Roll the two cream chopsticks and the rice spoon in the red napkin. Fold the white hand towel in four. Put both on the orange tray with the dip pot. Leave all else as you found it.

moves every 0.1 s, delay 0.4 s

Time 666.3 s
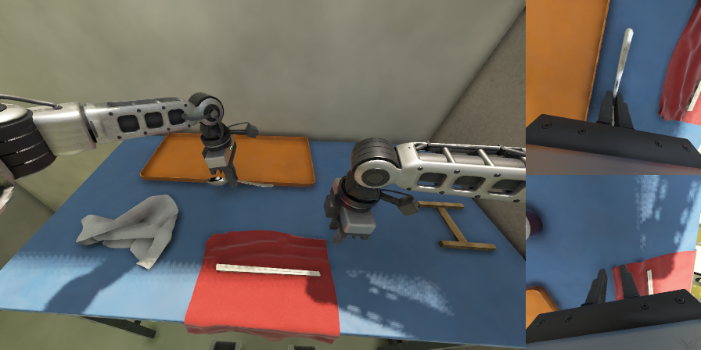C545 R540607304500600500493500400024e607541279 L480605338519598494494495400005e411538300

L518500450501500500500
L518500449501500500500
L517502450501500500500
L514510460501500500500
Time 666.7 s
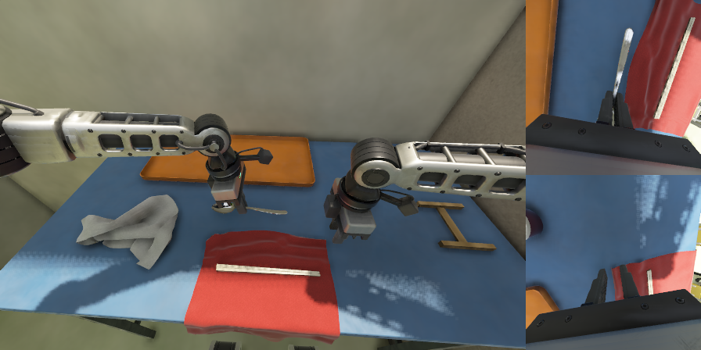C545 R540607304500600500493500400024e607540279 L487605318519598496494497400005e409537300

L509521474
L504522487
L502515496500500499500
L500508500
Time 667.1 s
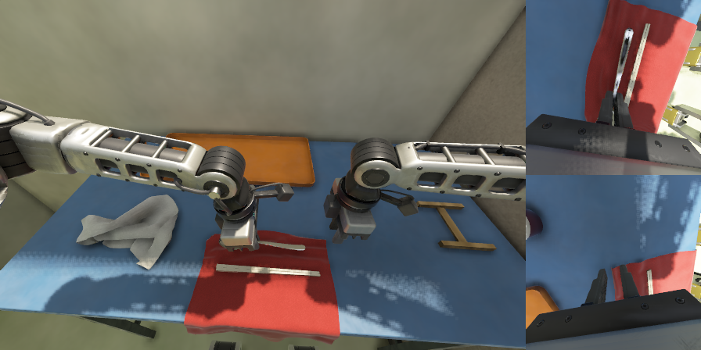C545 R540607304500600500493500400024e607540279 L496606293519598499494500400005e416540302

hold
hold
hold
hold
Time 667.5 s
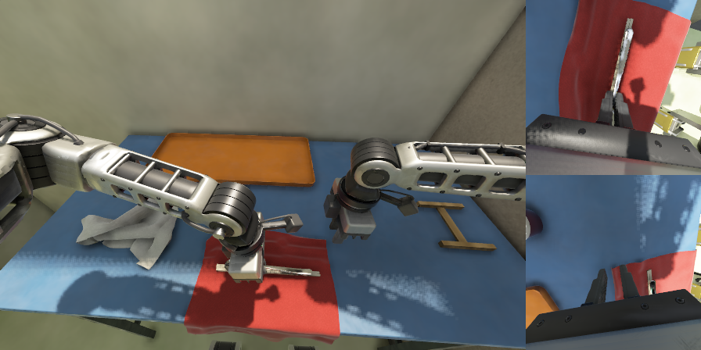C545 R540607304500600500494500400024e607540279 L497614288519598499494500400005e417545302

R500499501500500500506 L500499500500500500525
R499499501 L500497500
R496501500 L500492500
R493503500 L498488502500500501500
R491504501499500500500 L486483511500500503500
R489505501498500500500 L473482520499500505500e480479494
